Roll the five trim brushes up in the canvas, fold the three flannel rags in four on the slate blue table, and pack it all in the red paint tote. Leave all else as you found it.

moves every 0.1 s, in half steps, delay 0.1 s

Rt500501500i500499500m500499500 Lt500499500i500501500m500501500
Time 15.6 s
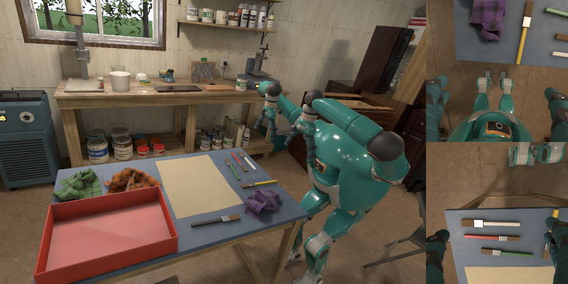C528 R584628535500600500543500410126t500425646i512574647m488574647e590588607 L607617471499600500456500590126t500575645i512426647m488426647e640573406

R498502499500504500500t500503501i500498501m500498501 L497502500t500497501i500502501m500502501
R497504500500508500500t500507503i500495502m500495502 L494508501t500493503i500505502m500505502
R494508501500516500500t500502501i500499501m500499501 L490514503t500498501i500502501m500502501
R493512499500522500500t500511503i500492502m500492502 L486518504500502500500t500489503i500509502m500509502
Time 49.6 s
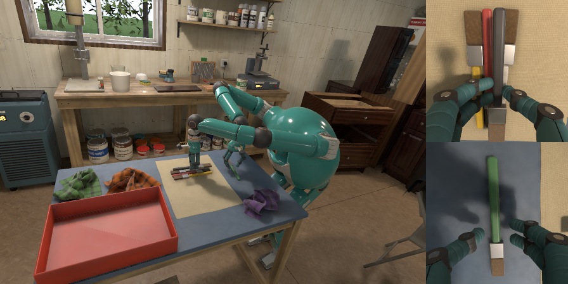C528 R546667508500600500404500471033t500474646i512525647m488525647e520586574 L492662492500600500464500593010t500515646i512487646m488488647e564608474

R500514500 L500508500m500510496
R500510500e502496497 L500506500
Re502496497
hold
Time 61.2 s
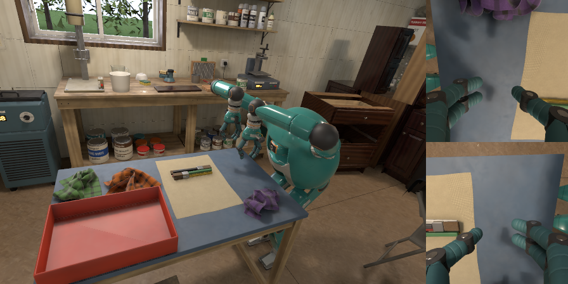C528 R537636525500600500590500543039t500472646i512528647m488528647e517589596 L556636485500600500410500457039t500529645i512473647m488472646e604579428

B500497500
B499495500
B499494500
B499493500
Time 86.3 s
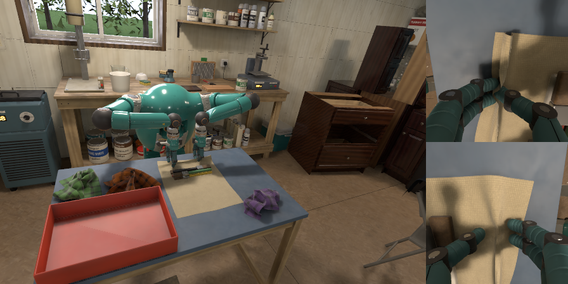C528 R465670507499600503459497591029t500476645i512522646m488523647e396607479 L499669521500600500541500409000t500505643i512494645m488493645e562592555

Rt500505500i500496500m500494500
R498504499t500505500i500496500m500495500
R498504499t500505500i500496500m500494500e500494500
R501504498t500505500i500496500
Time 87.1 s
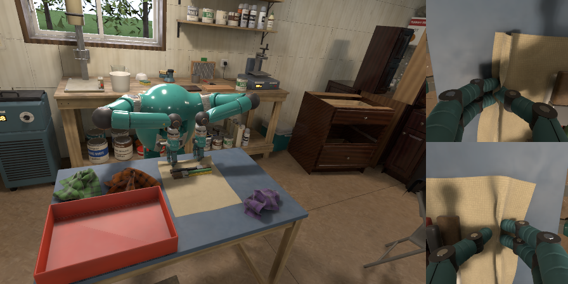C528 R466670506499600503459497591009t500485645i512513646m488510647e396606479 L499669521500600500541500409000t500505643i512494645m488493645e562593556

Rt500504500i500495500m500496500
Rt500504500i500495500m500496500
Rt500504500i500495500m500495500
Rt500504500i500495500m500495500
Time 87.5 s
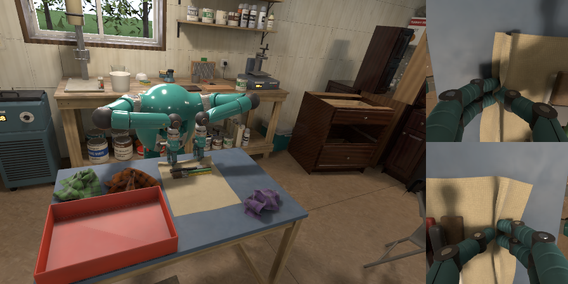C528 R466670506499600503459497591000t500490645i512507647m488505647e396606479 L499669521500600500541500409000t500505643i512494645m488493645e562593556

Rt500504500i500495500
Rt500501500i500495500
Rt500505498i500496498m500495498
Rt500511495i500492496m500490496
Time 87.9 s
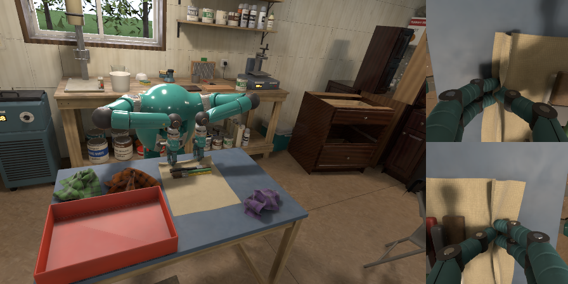C528 R466670506499600503459497591000t500490646i512504647m488503647e396606479 L499669521500600500541500409000t500505643i512494645m488493645e562593556

Rt500517492i500489494m500486493
Ri500489494
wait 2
R500500500 L501496496
R501494498 L502490494
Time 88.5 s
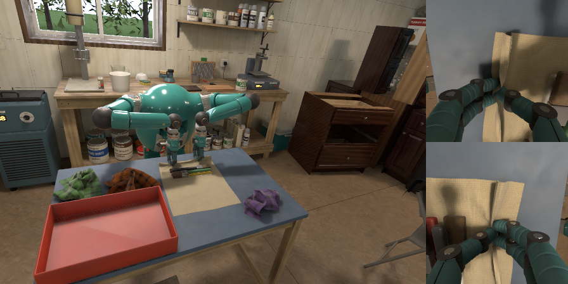C528 R466670506499600503459497591000t500491646i512503646m488502647e396606479 L499669521500600500541500409000t500505643i512494645m488493645e562592555

R502486494 L503484490
R503482492 L504478488
R503480490 L504476488
R503480490 L504478488
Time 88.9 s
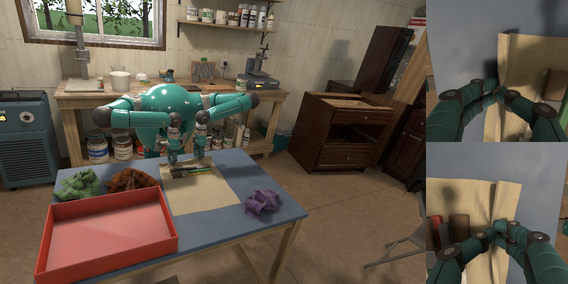C528 R466668505499600503459497591000t500492645i512503646m488502647e396605479 L500666519500600500541500409000t500505643i512494645m488493645e562591556

R503482490 L506478487
R505482491 L507478485
R504482488 L505478484
R506482487 L505480484500502500500
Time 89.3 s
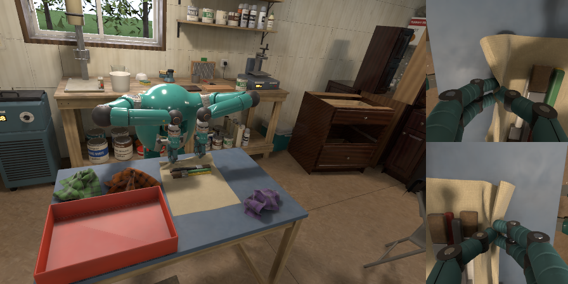C528 R467664502499600503459497591000t500492645i512503646m488502647e396603480 L501661517500600500541500409000t500505643i512494645m488493645e562590557

R506484487502502501500 L505482484503504500500
R506486487502504501500 L506482482504504501500
R505488484502504501500 L508484481
R506488482502504501500 L508484481504504501500
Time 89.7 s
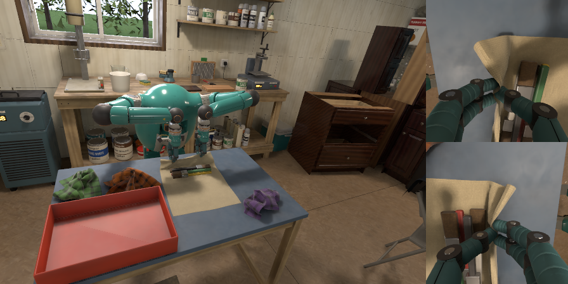C528 R468660500499600504461496592000t500492645i512503646m488502647e397602480 L502657513499600502539502408000t500505643i512494645m488493645e561589556

R506488482502504501500 L508484481504504501500
R506490482502504501500 L506484479503504502500
R506490482502504501500 L508484481503504502500
R507488485 L508486481
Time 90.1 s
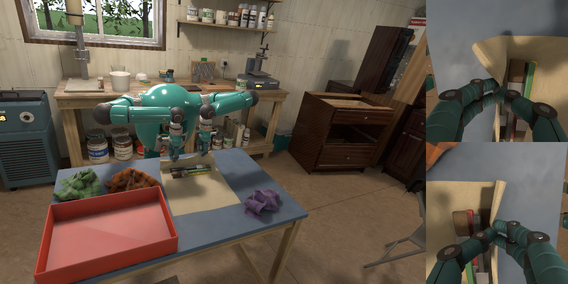C528 R469658496498600505463494593000t500492645i512503646m488502647e397601480 L504653509498600504537505407000t500505643i512494645m488493645e560589555

R504490488501502498500 L507488485503502500500
R505494491 L504492488
R502498494500502500500 L502496494
L501498498
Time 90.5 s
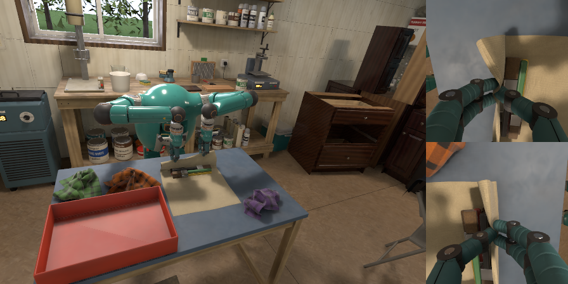C528 R471656493498600506465493593000t500492645i512503646m488502647e398601480 L505651505497600506535507407000t500505643i512494645m488493645e559589554

hold
hold
L500500500500502500500
hold
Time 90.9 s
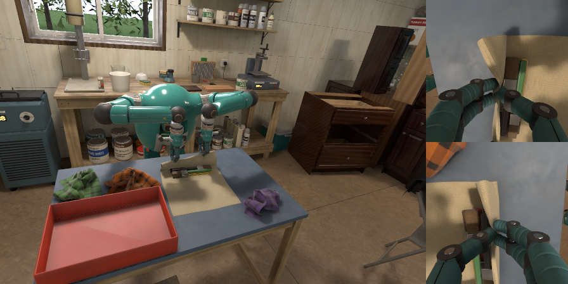C528 R471656493498600506466494594000t500492645i512503646m488502647e398601480 L505650505498600506535507407000t500505643i512494645m488493645e559589554

hold
hold
hold
hold
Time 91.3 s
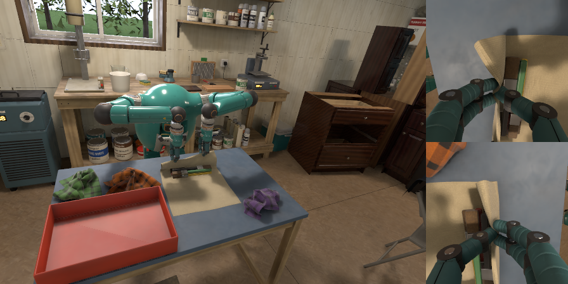C528 R471656493498600506466494594000t500492645i512503646m488502647e398601480 L505650505498600506534507406000t500505643i512494645m488493645e559589553

hold
hold
R501500496504500501500 L501502496504500501500
R503502492506500502500 L505504491506500502500e494498495
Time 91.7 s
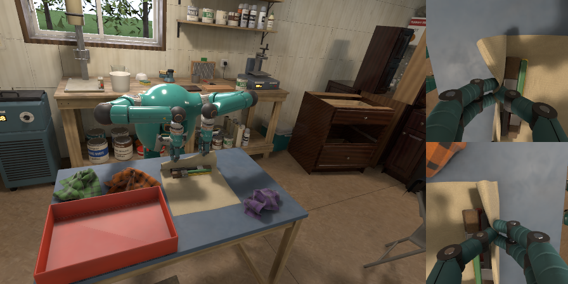C528 R471656493498600506466494594000t500492645i512503646m488502647e398601480 L505650505498600506534507406000t500505643i512494645m488493645e559589553

R504504488509500505500e510498500 L508506483508500503500
R505504484512500504500 L507506478510500503500
R506504482513500503500 L507510478515500504500
R506508482512502504500 L509510476513500506500
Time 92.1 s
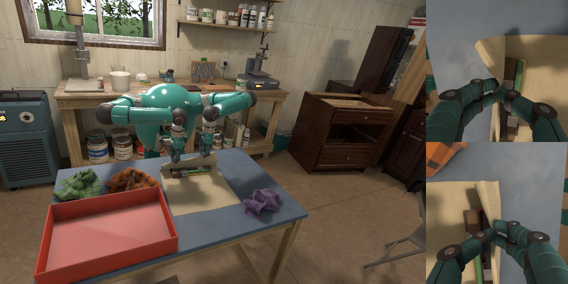C528 R472656490495599513466486593000t500492645i512503646m488502647e400601480 L507651502495599512534513407000t500505643i512494645m488493645e556590551

R506506482512502504500 L507510478512500504500
R505508484512500504500 L508512481512500504500
R507508485512500504500 L508514481512500504500
R507508485512500504500 L508516481512500504500
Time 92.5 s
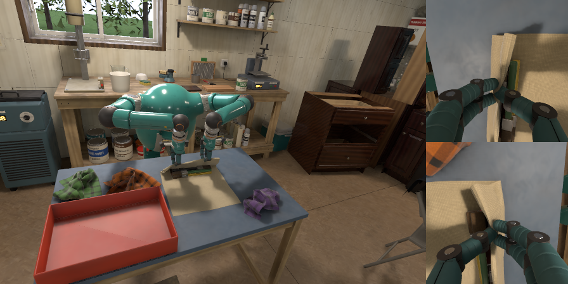C528 R473658487492597522467477591000t500492645i512503646m488502647e403604480 L508653497492597522533524409000t500505643i512494645m488493645e553594546

R504510485512500504500 L506518482512500504500
R504512485512500504500 L505520484512500504500
R504512485512500504500 L505520484513502503500
R506510487512500504500 L504518485512500504500
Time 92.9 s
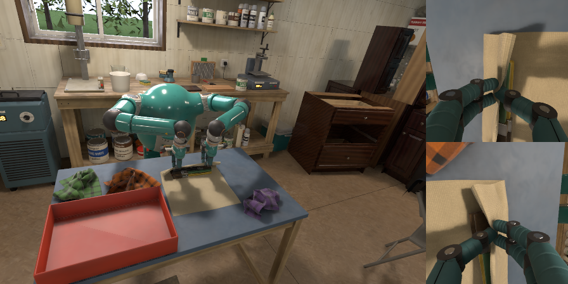C528 R474660483489594532468466589000t500492645i512503646m488502647e409608480 L510658493488594532532534412000t500505643i512494645m488493645e547600540

R504508488510500503500 L504514488508500503500
R505506491506500502500 L503512492506500502500
L501506496
hold
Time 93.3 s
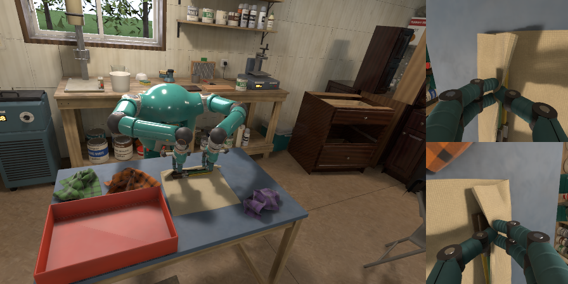C528 R475662481486592538469460586000t500492645i512503646m488502647e412610480 L511660491486591538531541414000t500505643i512494645m488493645e544603538

R500500500500500500500
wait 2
Rm500488494
R501500498t500511495i500493497m500492496 L501498498t500495498i500504499m500505498
R502498497t500502498i500503499m500503498 L502498497t500502501i500498501m500499500
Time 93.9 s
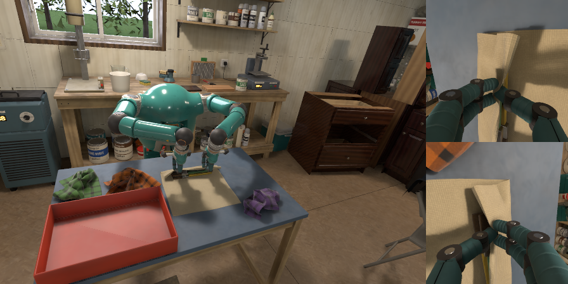C528 R475662481486592538469460586000t500492645i512503646m488502647e412610480 L511660491486591538531540414000t500505643i512494645m488493645e544603538

R501496496t500499500i500506500m500507500 L501498496t500509502i500493501m500494501
R501496496t500491500i500513500m500514500 L501496496t500512502i500491501m500492501
R501496496t500494501i500508501m500509501 L502496494t500508502i500493501m500494501
R504496495t500491500i500510500m500510500 L502496494t500507501i500493501m500494501
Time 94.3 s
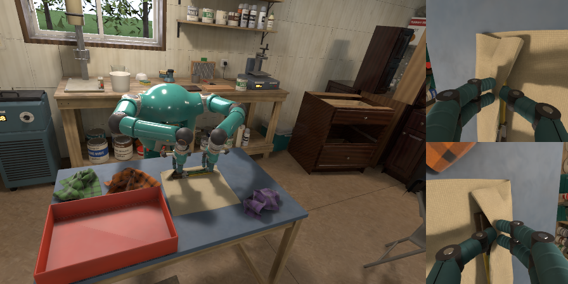C528 R475661480486592538469460586001t500490645i512509646m488508646e412610480 L511660490486591538531540414007t500512645i512489646m488488646e544603537

R504494495t500496500i500504500m500504500 L502494497m500495500
R502492497t500493500i500507500m500507500 L501492498t500506500i500494500m500494500
R500492497498500499500t500496500i500504500m500504500 L501492498498500499500t500503500i500497500m500496500
R500490500492498497500t500494500i500506500m500506500 L498490499492498497500t500505500i500495500m500495500
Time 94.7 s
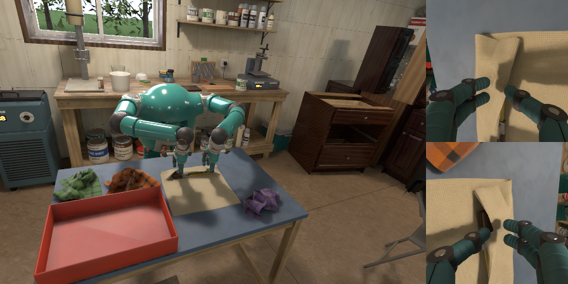C528 R476660479486592538469460586018t500481645i512517646m488517647e413609480 L512659489486592538531540414021t500519646i512482647m488482646e543603537

R500486500488498496500 L499486502488498496500m500496500
R500482500487498494500t500494500i500506500m500506500 L500484503488498496500t500506500i500494500m500494500
R499482502487498494500t500496500 L500482503487498494500t500503500i500496500m500496500
R500482500488498496500t500495500i500506500m500506500e487478500 L499480502485498496500t500506500i500494500m500494500
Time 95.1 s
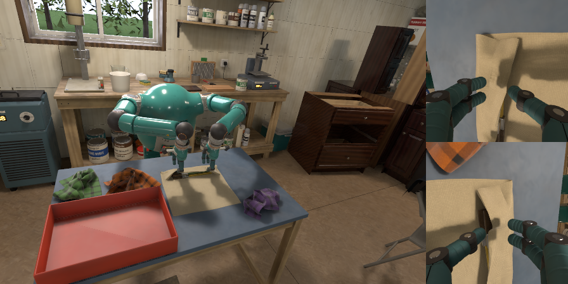C528 R476657479489594531467467588031t500475645i512523646m488523647e411607480 L511656489488594531533533412031t500525646i512477647m488477646e545599539

R500482500488498496500e488478503 L498480503487498497500t500503500i500496500m500497500
R500484503485498496500t500495500i500506500m500506500e488478503 L499482504488498496500t500506500i500494500m500494500
R499486504485500496500i500504500m500504500e486484502 L498484506487498494500t500503500i500497500m500497500
R499484504487500494500t500494500i500505500m500505500 L495484506485498493500t500506500i500494500m500494500
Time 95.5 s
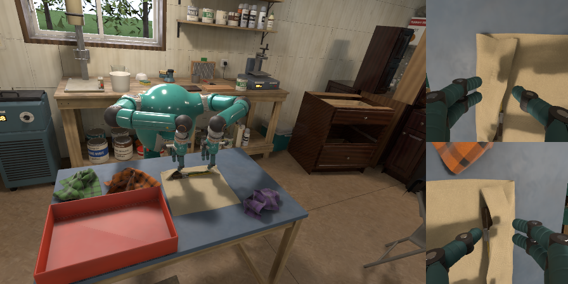C528 R476653479492598520464479591044t500469646i512530646m488530647e407601481 L511652490492598520536522409044t500531646i512470647m488470647e550594544

R499490507485498493500t500496500 L494490508485500493500t500503500i500497500m500497500
R498494509482498494500t500494500i500506500m500506500 L494494511484500495500t500506500i500494500m500494500
R500496510482500494500t500496500i500504500m500504500 L494496511482500494500t500503500i500496500m500496500
R499496512482500494500t500494500i500506500m500506500 L493496512482500494500t500506500i500494500m500493500
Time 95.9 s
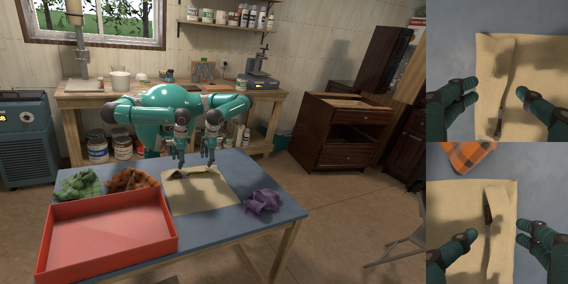C528 R476651481497600508463492593055t500463646i512535646m488535647e403599481 L510650491496600508537509408054t500536646i512465647m488465647e554590548

R500498513482500494500t500496500i500504500m500504500 L490498513482500494500t500503500i500497500m500496500
R500498513482500494500t500494500i500506500m500506500 L492498514481500492500t500506500i500494500m500494500
R500498513482500494500t500497500i500504500m500504500 L492498514481500492500t500504500i500496500m500497500e508476519
R497498513482500494500t500495500i500506500m500506500 L492498514482500494500t500507500i500493500m500494500e509478520
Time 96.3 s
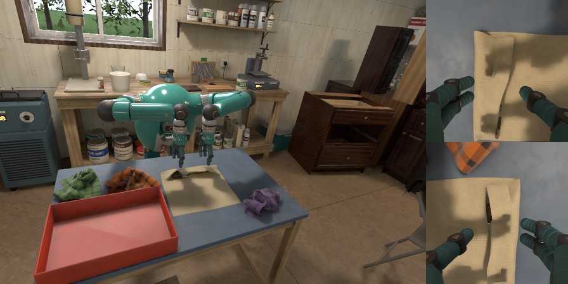C528 R476651483502600494463506593066t500457646i512541646m488541647e400597481 L508649494502600494537494407065t500542646i512460647m488459647e556586553

R497500513483500492500i500504500m500504500 L492498514482500494500t500504500i500496500m500496500
R499500512483500492500t500494500i500506500m500506500 L492498514482500494500t500506500i500494500m500494500
R500498513482500494500t500496500i500503500m500504500 L490498513482500494500
R500498513482500494500t500494500i500506500m500506500 L492498514482500494500t500506500i500494500m500494500
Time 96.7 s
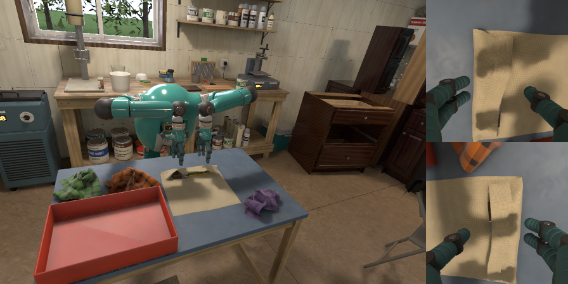C528 R476650485507598483463519591075t500453646i512546646m488546647e398596481 L507649496507598482536481409075t500547646i512455647m488455647e557584555

R500500513482500494500t500497500i500503500m500503500 L492498514482500494500t500503500i500496500m500496500
R500500510485500493500t500496500i500505500m500504500 L494498511487500494500t500504500i500495500m500495500
R499500507490500497500t500497500m500503500 L494498508490500497500
R499500502494502498500
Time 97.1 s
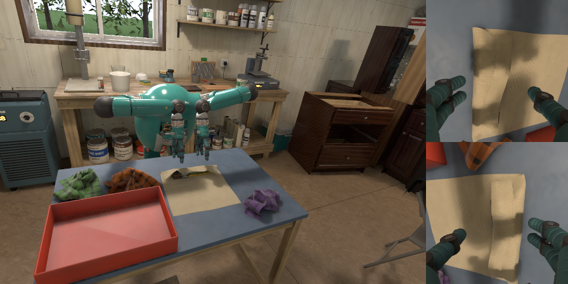C528 R476650488512595471465532588085t500448646i512551646m488551647e398594482 L505649499512595471535468412086t500552646i512449647m488449647e558582557

R499500502 L499500502498500499500
R500500500500500500500
hold
Rt500501500i500499500m500499500 Lt500499500
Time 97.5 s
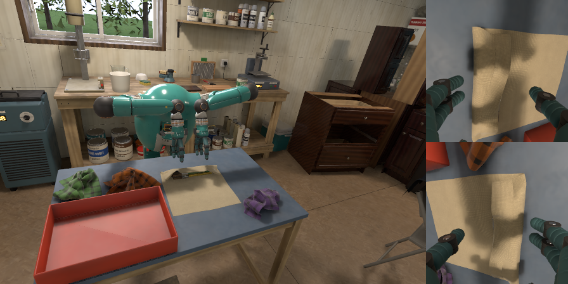C528 R476650488513594468466535587089t500446646i512553646m488553647e398594482 L505649499513594468535466413090t500554646i512447647m488447647e558581558

R501502498502500501500 L502502497i500501500m500501500
R501504498t500504500i500496500m500497500 L502504494502500501500t500496500i500503500m500504500
R502506497502500501500i500498500m500499500 L503506492503500502500i500504500
R502506497504500501500t500508500i500495500m500496500 L505506491504500501500t500498500i500501500m500501500
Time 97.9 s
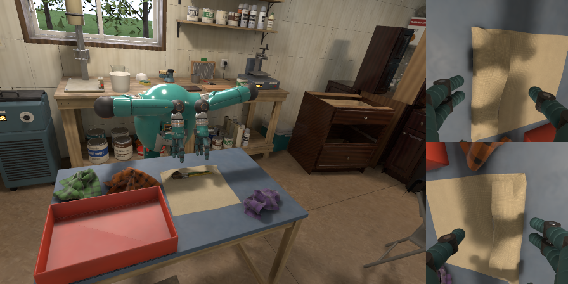C528 R476651488512594469465534588085t500448646i512551646m488551647e399594482 L505649499512594469535467413086t500551646i512448647m488449647e558582557

R504506495504500501500t500503500i500495500m500496500 L506506489t500493500i500505500m500505500
R502506494504500501500i500495500m500495500 L506508489504500501500t500498500
R504508495t500501500i500495500m500495500 L506508489t500498500m500505500
R502508497503500502500i500495500m500495500e503500500 L506508489503500502500t500499500i500504500m500505500
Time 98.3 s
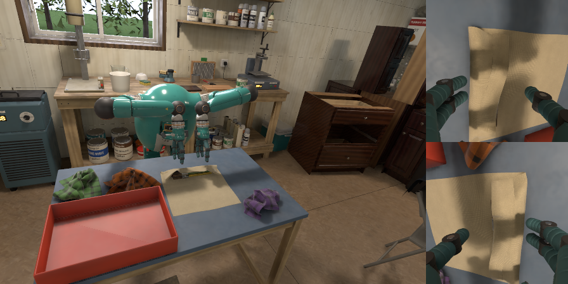C528 R477652487512595472465531589077t500452646i512546646m488547647e399596481 L506651496511595472535470412077t500547646i512453647m488454647e558584556

R502506497503500502500t500502500i500495500m500495500e504496501 L506506489503500502500i500505500m500505500
R504506495504500501500t500506500i500495500m500495500 L507506491504500501500t500494500m500505500
R504506495t500503500i500495500m500495500 L505508491t500492500i500505500m500505500
R504508495503500502500t500506500i500495500m500495500 L506508489504500501500i500505500m500505500
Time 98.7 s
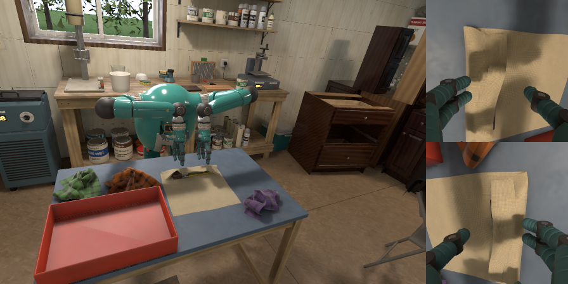C528 R477653486510596474465528589069t500455646i512541646m488542647e399595481 L507652495510596474536472411070t500545646i512457647m488458647e558585555

R504506495503500502500i500495500m500495500 L506506489t500496500i500505500m500505500
R504506495504500501500t500508500i500495500m500495500 L506506489503500502500t500495500i500505500m500505500
R502508497t500505500i500495500m500495500 L505508491503500502500t500495500i500505500m500505500
R502508497504500501500t500505500i500495500m500495500 L505508491504500501500t500495500i500505500m500505500
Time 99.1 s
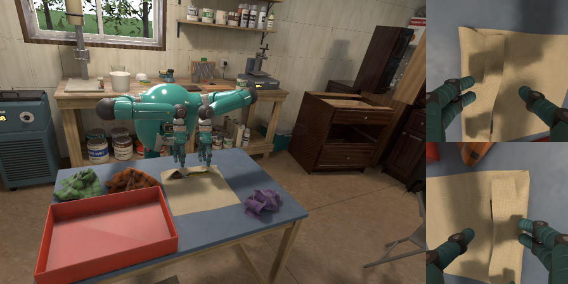C528 R478655485509597476464525590057t500462646i512535646m488536647e400597481 L509653492509597476536475410057t500538646i512463647m488464647e558586554

R502506494t500505500i500495500m500495500 L505508491t500495500i500505500m500505500
R504504495503500502500t500505500i500495500m500495500 L506506492502500501500t500494500i500505500m500505500
R502504497503500502500t500505500i500495500m500495500 L506504492503500502500t500494500i500505500m500505500
R501506498t500505500i500495500m500495500 L505506494504500501500t500495500i500506500m500505500
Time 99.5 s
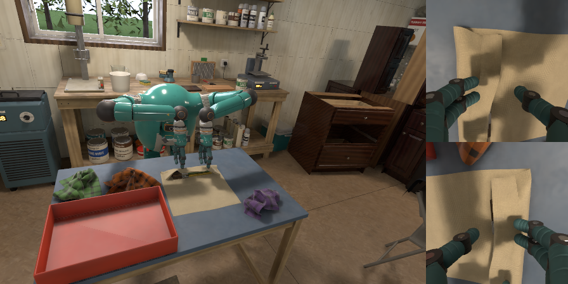C528 R479656484508597479464523591045t500468646i512530647m488531647e401598481 L510655491508597479536477410045t500531646i512468647m488470647e558588553

R502512497503500500500t500503499i500498499m500498499 L502512494t500498499i500502499m500501499
R502520497t500508498i500495499m500494499 L502518494t500493498i500505499m500505499
R501520498t500503500i500498500m500498500 L501520496t500499500i500502500m500502500
R501516498t500507498i500495499m500494499 L501516498i500502500
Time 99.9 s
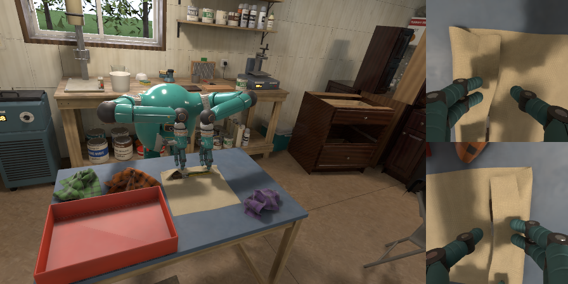C528 R479659484508598481464521591035t500474645i512525646m488526646e401599481 L510657489508598481536479409035t500526645i512473646m488474646e557589552

R500510500t500498501i500501501m500501501 L500512500
R500508500i500502501 L500508500t500501500
hold
Rm500501500
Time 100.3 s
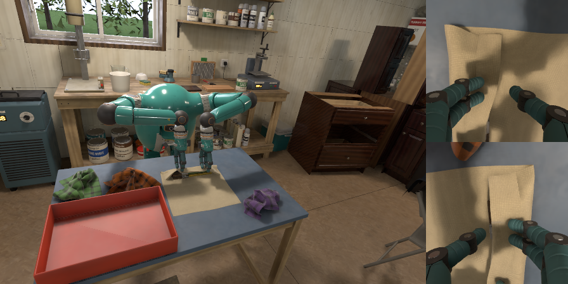C528 R479661484508598481464521591031t500475645i512524646m488524647e402601480 L510660489508598481536479409034t500526646i512475646m488475647e557591551

hold
hold
R498502499 L500502500
R498504499 L500504500
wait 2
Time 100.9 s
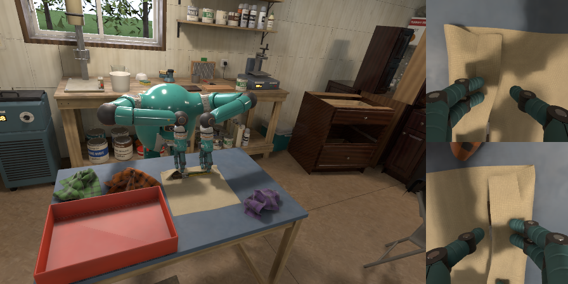C528 R479662484508598481464521591033t500474646i512525647m488525647e401601480 L510661489508598480536479409034t500526645i512475646m488475647e557591551

hold
R502502501 L500502500
R500504500 L500504500
hold
hold
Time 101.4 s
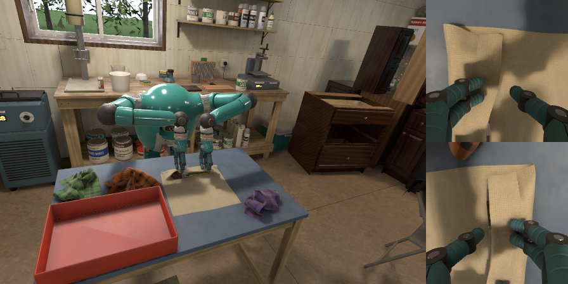C528 R479663484508598481464521591033t500474646i512525647m488525647e402601480 L510661489508598481536479409034t500526645i512475646m488475647e557591551

hold
R500502500 L500502500
R500504500
L500502500
L500502500
hold
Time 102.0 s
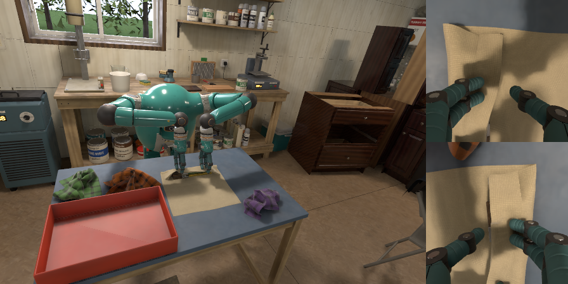C528 R479663484508598481464521591033t500474646i512525647m488525647e401602480 L510662489508598480536479409034t500526645i512475646m488475646e557591551

Lm500499500
Ri500501500m500501500
R500502500
R500504500 Li500500501
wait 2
R502504497 Lm500499501
R504502495i500502500m500502500 Li500499500
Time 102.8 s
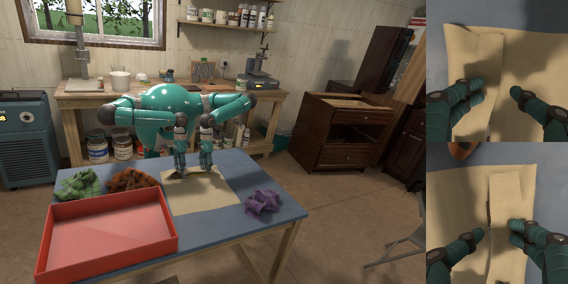C528 R479663484508598481464521591033t500474646i512524646m488524646e402602480 L510662489508598481536479409034t500526645i512476647m488475646e557591551

R503502492
R503502490
R504502488m500501501 Lm500498500
R504502488
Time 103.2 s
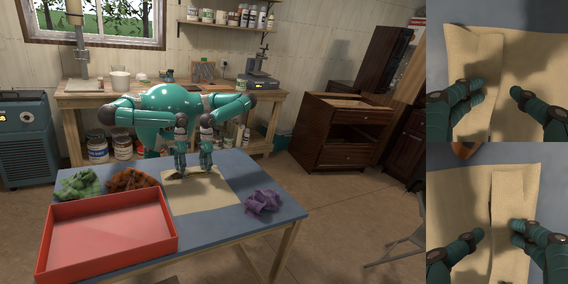C528 R480663482508598481464521591034t500474646i512526646m488526646e402602480 L510662489508598481536479409033t500526645i512476647m488476647e557591551

R504502488 Li500498500
R504504488
R504504488i500499501 L502502497
R504502488i500499500m500500501 L502502494
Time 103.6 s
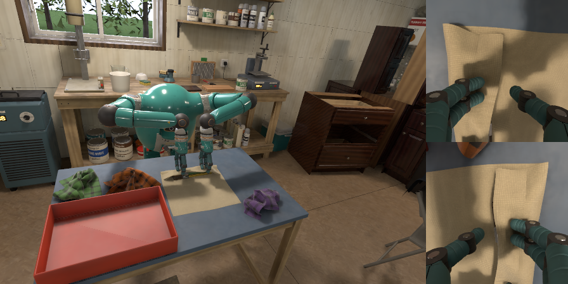C528 R481663480508598481464521591034t500474646i512526646m488526647e403603480 L511662489508598481536479409034t500526645i512475646m488475646e557592551

R504502488 L503502492
R504502488m500499500 L505502491
R504502488 L503502490m500499501
R506500489m500498499 L503502490i500500501
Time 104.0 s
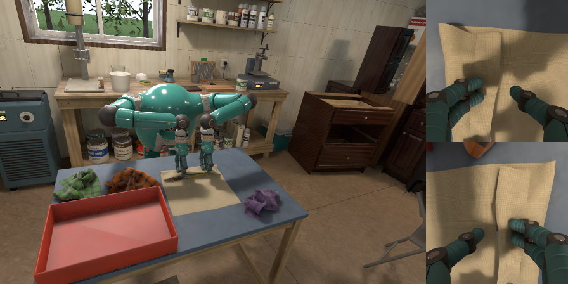C528 R481663477508598481464521591034t500474646i512525646m488526647e403603480 L511662487508598481536479409035t500526645i512474646m488475646e557592551

R506500489 L503504490
R504502488 L506504489
R504504488 L506506489i500501500
R503504490 L505508491500500500500
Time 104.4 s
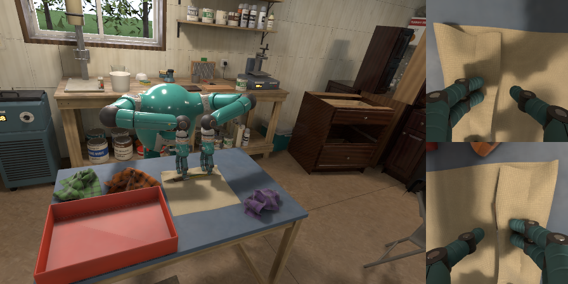C528 R482664475508598481464521591033t500474646i512525646m488525647e404603480 L512661485508598481536479409034t500526645i512475647m488475647e557592550

R503506490 L503512492
R503508492 L503514492
R502508494e504498501 L504514495
R502506494e502496501 L502514497i500497501m500496501e497500498
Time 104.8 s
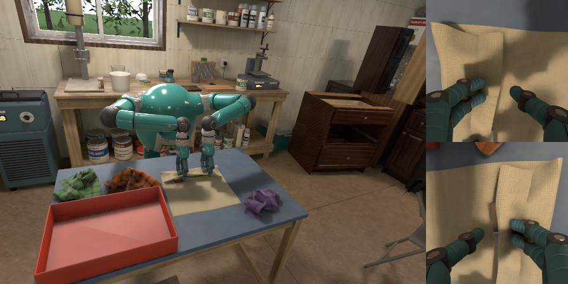C528 R483665474508598481464521591033t500474646i512525646m488525646e404604480 L512662484507598481536479409032t500526645i512478646m488478646e556593549

Li500496501m500495501e497500498
Li500498500
L500500500500500500500i500499500
Rm500501500 Li500501500
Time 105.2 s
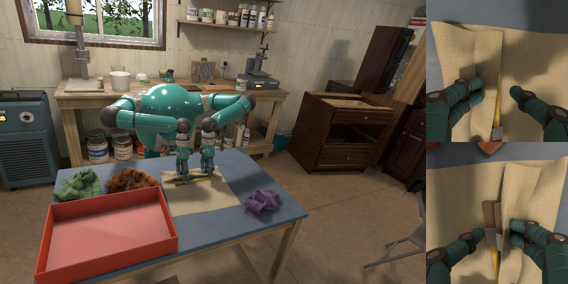C528 R483665473508598481464521591033t500474646i512525646m488525646e404604480 L513664483508598481536479409035t500526645i512474647m488474647e556593549

hold
Lm500499500
R500498500502500501500t500498500i500502500m500501500 L500498500t500501500i500499500m500498500
R500488500506500502500 L500488500504500501500
R502476501509500505500t500496500i500504500m500503500 L501476498509500505500t500504500i500496500m500495500
